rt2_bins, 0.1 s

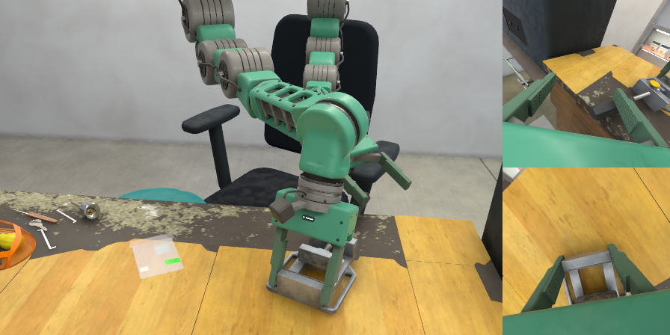R 658 -576 23, 11 -32 -94, -95 -31 0, 72. L 591 -273 49, 93 -19 -31, -20 -98 0, 104. Base. Camera 1013 -986 496, -67 59 -45, 66 75 0

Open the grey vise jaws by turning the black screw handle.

0 128 128 128 128 128 128 103 145 134 119 128 128 128 0 128 128 128
